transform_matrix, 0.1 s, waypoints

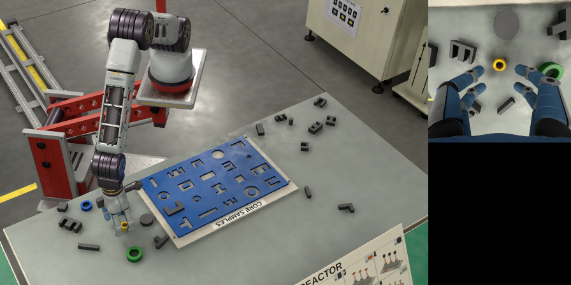R 225 -620 42, 0 1 -100, 64 -76 0, 53, tips 18 -34 147, 18 35 147, -18 35 147, -18 -35 147. Base. Camera 644 -1684 1443, -9 72 -69, 99 13 1
matrix: 0.765 0.644 0.001 0.225 0.644 -0.765 0.006 -0.620 0.004 -0.004 -1.000 0.042; gripper: 0.053; thumb: 0.018 -0.034 0.147; index: 0.018 0.035 0.147; middle: -0.018 0.035 0.147; ring: -0.018 -0.035 0.147
base: 0.000 0.000 0.000

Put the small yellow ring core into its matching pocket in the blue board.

matrix: 0.764 0.646 -0.001 0.225 0.646 -0.764 0.001 -0.620 0.000 -0.002 -1.000 0.032; gripper: 0.044; thumb: 0.018 -0.029 0.147; index: 0.018 0.029 0.147; middle: -0.018 0.029 0.147; ring: -0.018 -0.029 0.147
